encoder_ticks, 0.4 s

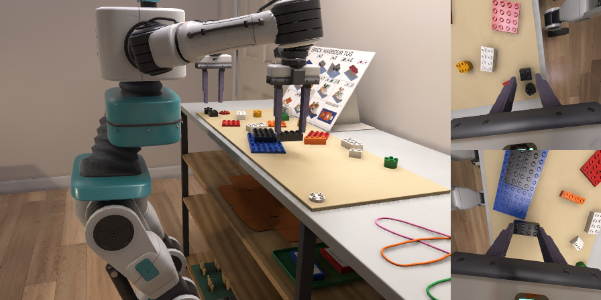R joints 105 44 -99 113 100 -88 -16, 412 -175 944, 0 -1 -100, 99 -11 0, 56. L joints 103 81 -96 126 96 -94 -46, 341 347 934, 0 0 -100, -100 1 0, 46. Torso joints 330. Base. Camera -69 -1141 1204, 28 91 -29, 96 -29 1
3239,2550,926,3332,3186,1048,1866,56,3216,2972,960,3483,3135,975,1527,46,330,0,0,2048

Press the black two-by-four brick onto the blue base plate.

3236,2417,934,3353,3196,1081,2126,46,3216,2972,960,3483,3136,974,1528,45,330,0,0,2048
